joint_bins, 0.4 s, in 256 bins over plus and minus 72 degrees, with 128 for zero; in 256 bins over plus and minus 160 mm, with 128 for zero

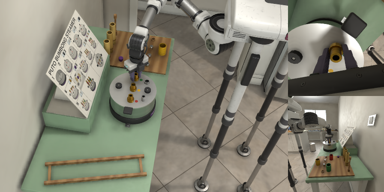R joints 47 103 -93 128 -82 80 122, 603 110 144, 0 0 -100, -68 -73 0, 30. Torso joints 627. Base. Camera 437 1314 1481, 6 -63 -77, -99 -16 5

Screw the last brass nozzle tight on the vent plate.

127 133 125 128 131 123 197 95 128 128 128 128
